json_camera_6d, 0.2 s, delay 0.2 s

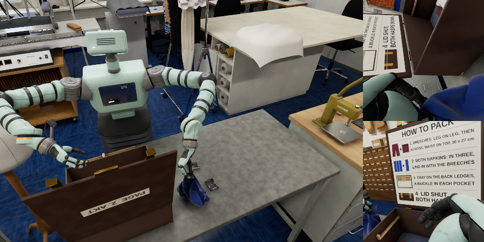R -370 137 876, 75 22 63, 44 54 -72, 41, tips 12 13 104, 18 66 106, 3 67 105. L 39 228 955, 40 89 21, 68 -44 59, 0, tips 13 -35 104, 18 -45 106, 3 -38 102. Base. Camera 935, -2 -80 -61
{"right": {"position": [-0.370, 0.137, 0.876], "rotation": [0.497, -0.813, -0.304, 0.442, 0.539, -0.717], "gripper": 0.041, "thumb": [0.012, 0.013, 0.104], "index": [0.018, 0.066, 0.106], "middle": [0.003, 0.067, 0.105]}, "left": {"position": [0.039, 0.228, 0.955], "rotation": [-0.618, 0.089, 0.781, 0.678, -0.443, 0.587], "gripper": 0.000, "thumb": [0.013, -0.035, 0.104], "index": [0.018, -0.045, 0.106], "middle": [0.003, -0.038, 0.102]}, "base": [0.000, 0.000, 0.000]}

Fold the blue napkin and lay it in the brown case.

{"right": {"position": [-0.370, 0.137, 0.876], "rotation": [0.497, -0.813, -0.304, 0.442, 0.539, -0.717], "gripper": 0.041, "thumb": [0.012, 0.013, 0.104], "index": [0.018, 0.066, 0.106], "middle": [0.003, 0.066, 0.105]}, "left": {"position": [0.032, 0.161, 0.931], "rotation": [-0.646, 0.105, 0.756, 0.646, -0.452, 0.615], "gripper": 0.000, "thumb": [0.018, -0.069, 0.082], "index": [0.015, -0.018, 0.091], "middle": [0.005, -0.032, 0.099]}, "base": [0.000, 0.000, 0.000]}
